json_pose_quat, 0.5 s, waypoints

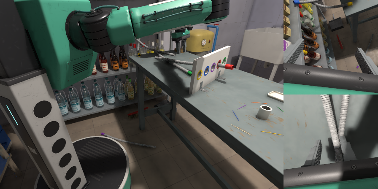R 619 -417 909, 5 -14 -99, -85 51 -12, 39. L 559 344 1151, 58 -45 -68, -81 -43 -40, 110. Camera -357 -623 1148, 77 40 -50, 44 -90 -3
{"right": {"position": [0.619, -0.417, 0.909], "rotation": [0.012, 0.488, -0.870, 0.075], "gripper": 0.039}, "left": {"position": [0.559, 0.344, 1.151], "rotation": [0.016, 0.745, -0.532, 0.402], "gripper": 0.110}}

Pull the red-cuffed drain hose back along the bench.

{"right": {"position": [0.711, -0.245, 0.868], "rotation": [-0.181, 0.513, -0.839, 0.004], "gripper": 0.038}, "left": {"position": [0.560, 0.345, 1.151]}}
